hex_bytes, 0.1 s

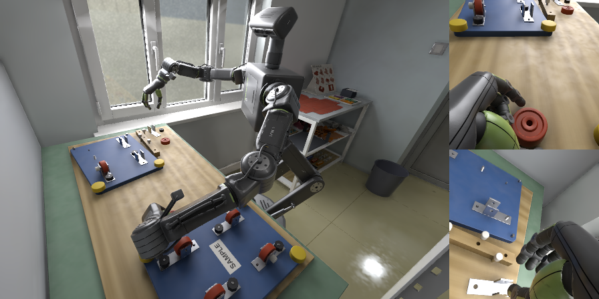R -341 391 1023, 0 100 0, -89 0 -46, 27, tips 15 26 125, 21 67 125, 4 68 125, -13 68 122, -28 70 109. L -127 540 445, 39 76 52, 80 0 -60, 40, tips 15 -9 124, 15 -85 125, 6 -44 74, -10 -40 66, -22 -39 60. Base. Camera 565, 4 52 85, 100 -8 0

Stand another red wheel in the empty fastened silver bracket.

800800800800800800B9680080080080080080080080080080080080080080080080080080080080080095F800800800800800800800800800800800800800800800800800800
